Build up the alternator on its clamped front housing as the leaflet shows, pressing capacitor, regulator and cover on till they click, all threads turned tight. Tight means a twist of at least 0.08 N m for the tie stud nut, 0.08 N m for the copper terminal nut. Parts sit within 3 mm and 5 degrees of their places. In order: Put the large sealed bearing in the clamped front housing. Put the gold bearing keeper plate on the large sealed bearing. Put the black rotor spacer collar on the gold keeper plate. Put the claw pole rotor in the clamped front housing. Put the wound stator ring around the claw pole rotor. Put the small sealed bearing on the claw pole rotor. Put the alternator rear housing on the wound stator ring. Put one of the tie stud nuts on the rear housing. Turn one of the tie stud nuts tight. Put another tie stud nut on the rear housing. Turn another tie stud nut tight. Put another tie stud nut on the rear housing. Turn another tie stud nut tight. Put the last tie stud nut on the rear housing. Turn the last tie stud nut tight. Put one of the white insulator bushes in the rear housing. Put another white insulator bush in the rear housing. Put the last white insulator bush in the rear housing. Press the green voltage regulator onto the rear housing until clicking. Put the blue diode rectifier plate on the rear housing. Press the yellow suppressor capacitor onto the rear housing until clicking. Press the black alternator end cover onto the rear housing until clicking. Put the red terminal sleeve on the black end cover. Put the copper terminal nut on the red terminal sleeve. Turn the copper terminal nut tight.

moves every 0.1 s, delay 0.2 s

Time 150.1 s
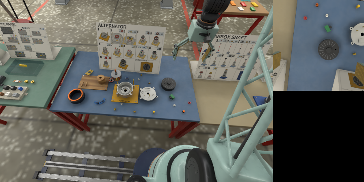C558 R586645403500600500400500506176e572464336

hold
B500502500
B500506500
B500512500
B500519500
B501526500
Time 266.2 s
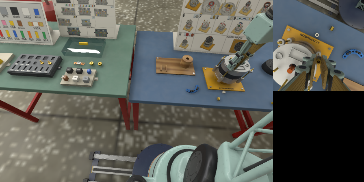C558 R625617363500600500400500493012e584445294

R500499500500542501500
R500499500500542500500
R499499500500542500500
R499499500500542500500
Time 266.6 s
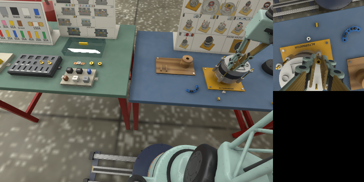C558 R625617363500600500415500552012e584445294

R500499500500542501500
R500499500500542501500
R499499500500543500500
R499499500500542500500
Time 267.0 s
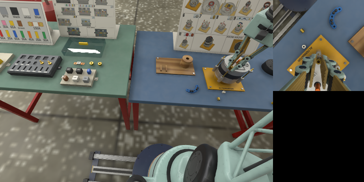C558 R625617363500600500461500592012e584445294

R499499500500542500500
R499499500500542501500
R499499500500542500500
R499499500500542500500
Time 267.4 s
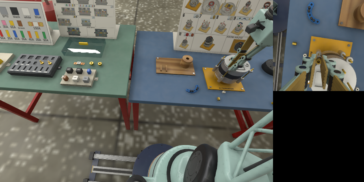C558 R625617363500600499521500598012e584445294

R499499500501542500500
R499499500501542500500
R499499500500542500500
R500499500500542500500
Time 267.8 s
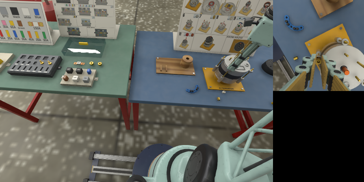C558 R625617363500600500574500567012e584445294

R500499500501542501500
R500499500501543501500
R499499500500543500500
R499499500499537499510
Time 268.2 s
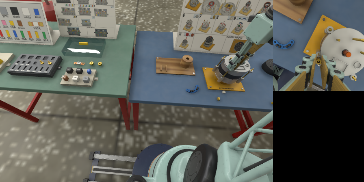C558 R625617363499600501599501512012e584445294

R499499500500521500508
hold
hold
R500500500500494500500
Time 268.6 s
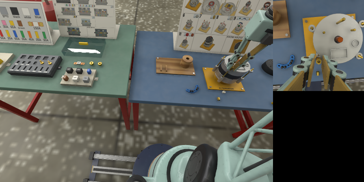C558 R625616363500600500595500469021e584445294

R500500500500479500500
R500500500500465500500
R500500500500459500500
R500500500500458500500
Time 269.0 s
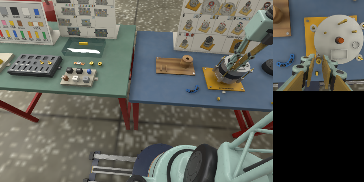C558 R625616363500600500599500488020e584445294

R500500500500457500500
R500500500500457500500
R500500500500458500500
R500500500500458500500
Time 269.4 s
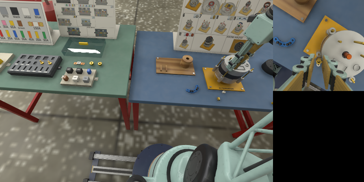C558 R625616363500600500587500548020e584445294

R500500500499458500500
R500500500499458500500
R500500501500458500500
R500500500500458500500
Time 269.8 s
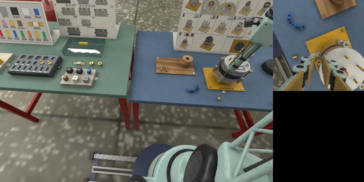C558 R625616363500600500543500590020e584445294

R500500500500458500500
R500500500500458500500
R500500500500458500500
R500500500500458500500
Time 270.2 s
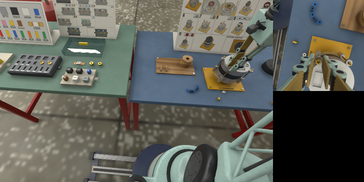C558 R625616363500600500483500599020e584445294

R500500500500458500500
R500500500500458500500
R500500500500458500500
R500500500500458500500
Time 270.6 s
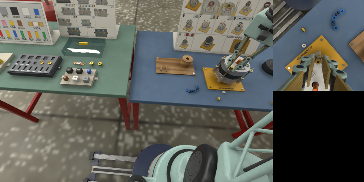C558 R625616363500600500429500570020e584445294

R500500500500458500500
R500500500500458500500
R500500500500458500500
R500500500500458500500
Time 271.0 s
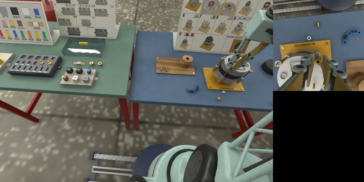C558 R625616363500600500401500516020e584445294

R500500500500458500500
R500500500500458500500
R500500500500458500500
R500500500500458500500
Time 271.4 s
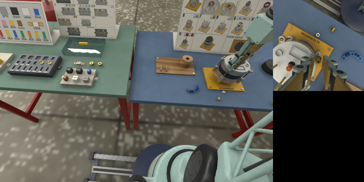C558 R625616363500600500410500456020e584445294

R500500500500458500500
R500500500500458500500
R500500500500458500500
R500500500500458500500
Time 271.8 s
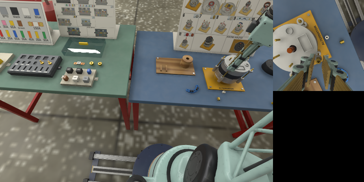C558 R625616363500600500453500412020e584445294

R500500500500458500500
R500500500500465500500
R500500500500482500500
R500500500500495500500
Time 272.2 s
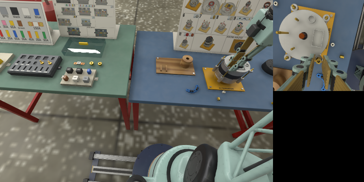C558 R625616363500600500512500401020e584445294

hold
R500500500500501500488
hold
hold
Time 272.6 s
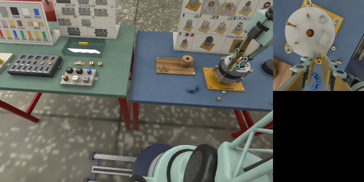C558 R625616363500600500521500402020e584445294

hold
hold
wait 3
R500500500500517500500
R500500500500534500500
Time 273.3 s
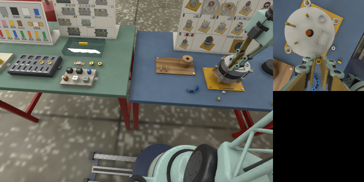C558 R625616363500600500521500402012e584445294

R500500500500542500500
R500500500500542500500
R500500500500542500500
R500500500500542500500
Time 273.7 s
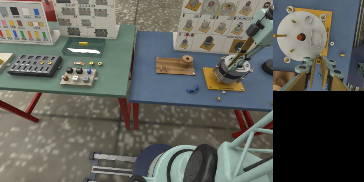C558 R625616363500600500474500403012e584445294

R500500500500542500500
R500500499500542500500
R500500499500542500500
R500500499500542500500
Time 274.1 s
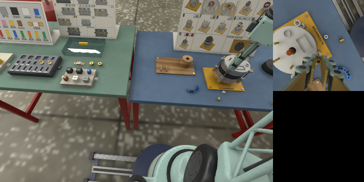C558 R625616363500600500423500436012e584445294

R500500499499542500500
R500500499500542500500
R500500499500542500500
R500500499500542500500
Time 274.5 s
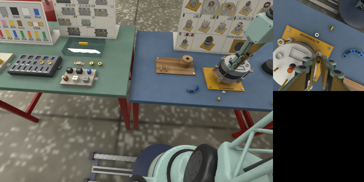C558 R625617363500600500400500493012e584445294

R499500499499542501500
R499500499499542501500
R499500499500542500500
R499500499500542500500
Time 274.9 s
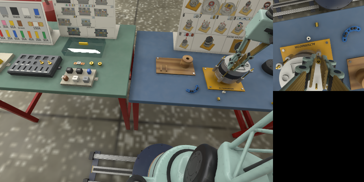C558 R625617363500600500415500552012e584445294

R499500499500542500500
R499500499500542501500
R499500500500542501500
R499500500500542501500
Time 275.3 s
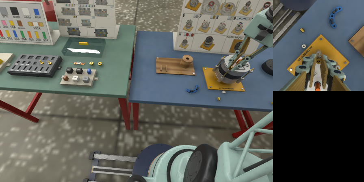C558 R625617363501600500460500592012e584445294

R499500500500542501500
R499499500500542500500
R499499500500542500500
R499499500500540501500
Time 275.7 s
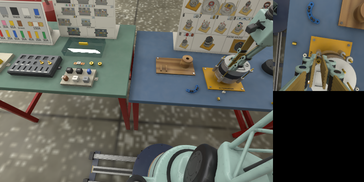C558 R625617363500600500521500598012e584445294

R499499500500531501500
R499499500500520500500
R499499500500515500500
R499499500501513500500
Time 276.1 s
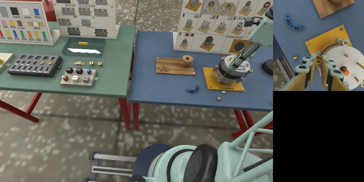C558 R625617363500600500566500575012e584445294

R499499500501513501500
R499499501500514500500
R499499501499514500500
R499499501500516500500
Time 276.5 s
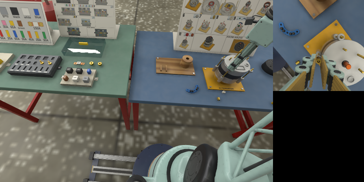C558 R625617362500600500580500560012e584445294

R499499500501526501500
R499499500501536501500
R499499501500541500500
R499499501499542500500
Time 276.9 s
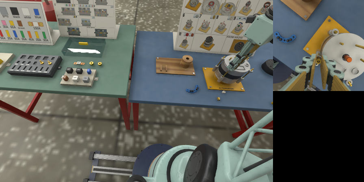C558 R625617362500600500595500531012e584445294

R500499501500540500510
R500499501501526501508
R500499500501510500500
R500500500
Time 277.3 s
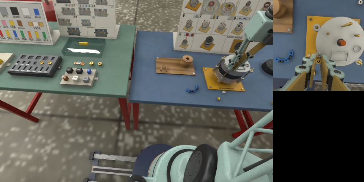C558 R625617363500600499596500473015e584445294

R499500500500498500500
R500500500500484500500
R500500500500468500500
R500500500500459500500
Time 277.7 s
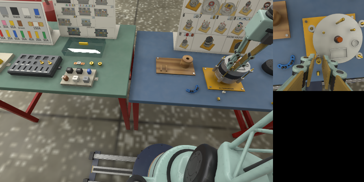C558 R625616363500600500596500473020e584445294

R500500500500458500500
R500500500500458500500
R500500500500458501500
R500500500500458501500
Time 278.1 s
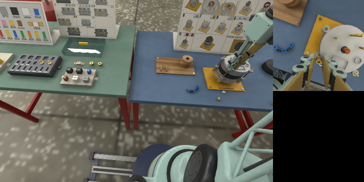C558 R625616363500600500595500530020e584445294

R500500500500458500500
R500500500500458500500
R500500500500458500500
R500500500500458500500
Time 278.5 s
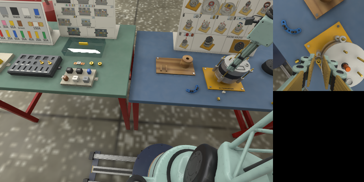C558 R625616363500600500560500580020e584445294

R500500500500458500500
R500500500500458500500
R500500500500458500500
R500500500500458500500
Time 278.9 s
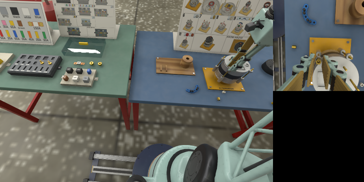C558 R625616363500600500502500600020e584445294

R500500500500458500500
R500500500500458500500
R500500500500458500500
R500500500500458500500
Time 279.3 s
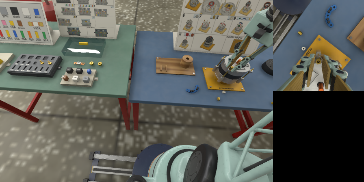C558 R625616363500600500444500583020e584445294

R500500500500458500500
R500500500500458500500
R500500500500458500500
R500500500500458500500
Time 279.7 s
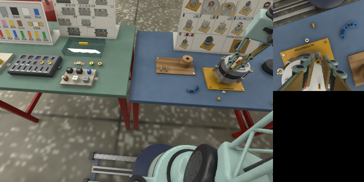C558 R625616363500600500406500535020e584445294

R500500500500458500500
R500500500500458500500
R500500500500458500500
R500500500500457500500
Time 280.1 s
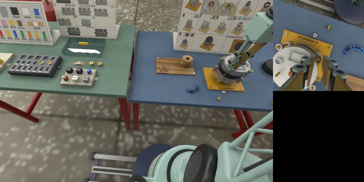C558 R625616363500600500406500467020e584445294

R500500500500458500500
R500500500500458500500
R500500500500458500500
R500500500500458500500
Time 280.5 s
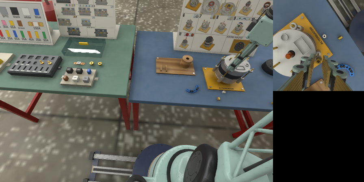C558 R625616363500600500437500423020e584445294

R500500500500458500500
R500500500500458500500
R500500500500462500500
R500500500500476500500
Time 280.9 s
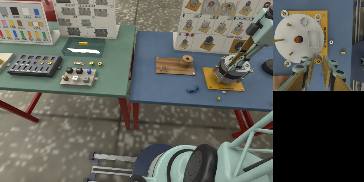C558 R625616363500600500493500400020e584445294

hold
hold
R500500500500501500480
hold
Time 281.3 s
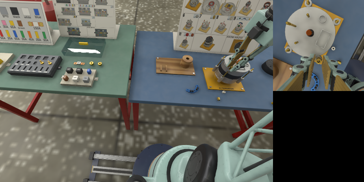C558 R625616363500600500522500403020e584445294

hold
hold
hold
hold
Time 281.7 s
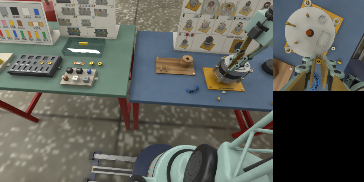C558 R625616363500600500522500402012e584445294

hold
hold
R500500500500517500500
R500500500500534500500
R500500500500542500500
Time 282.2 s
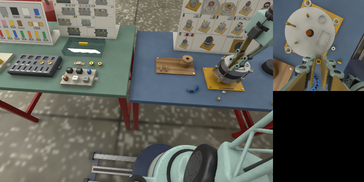C558 R625616363500600500513500401012e584445294

R500500500500542500500
R500500500500542500500
R500500500500542500500
R500500500500542500500
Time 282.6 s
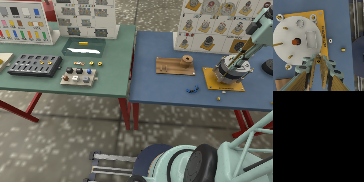C558 R625616363500600500453500412012e584445294

R500500500500542500500
R500500499500542500500
R500500499500542500500
R500500499500543500500
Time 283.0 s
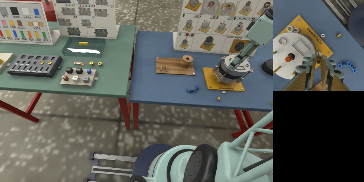C558 R625617363500600500411500455012e584445294

R500500499500542500500
R500500499500542500500
R500500499500542500500
R499500499500542500500
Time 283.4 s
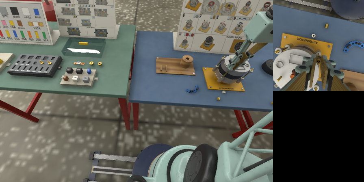C558 R625617363500600500401500515012e584445294

R499500499500542500500
R499500499500542500500
R499500499500542501500
R499500499500542501500
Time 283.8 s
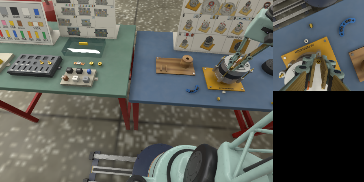C558 R625617363500600500428500570012e584445294

R499500500499542501500
R499499500499542500500
R499499500500542500500
R499499500501542500500
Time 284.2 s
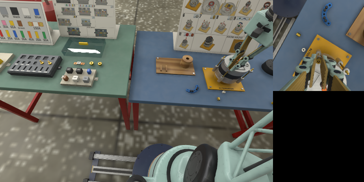C558 R625617363500600499482501598012e584445294

R499499500500543501500
R499499500500542501500
R499499500500541500500
R499499500501538500500
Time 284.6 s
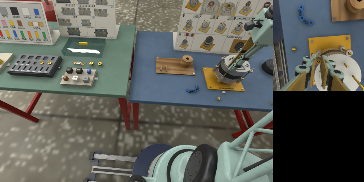C558 R625617363500600499543501590012e584445294

R499499500500535500500
R499499500501528501500
R499499500500522500500
R499499500500516500500
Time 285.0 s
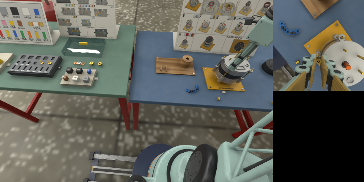C558 R625617362500600500583500556012e584445294

R499499500500512500500
hold
R500499500500503501500
hold
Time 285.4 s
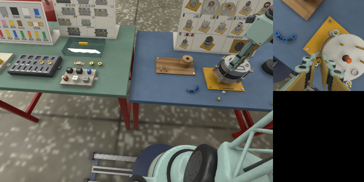C558 R625617363500600500589500545013e584445294

hold
hold
hold
hold
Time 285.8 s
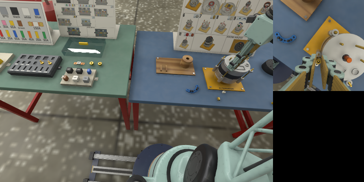C558 R625617363500600500590500544013e584445294

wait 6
R500498500500501500510
R500498500500501500509
hold
hold
R500501500500500500500
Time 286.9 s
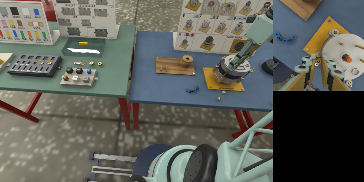C558 R625616363500600500590500544022e584445294

hold
hold
hold
hold
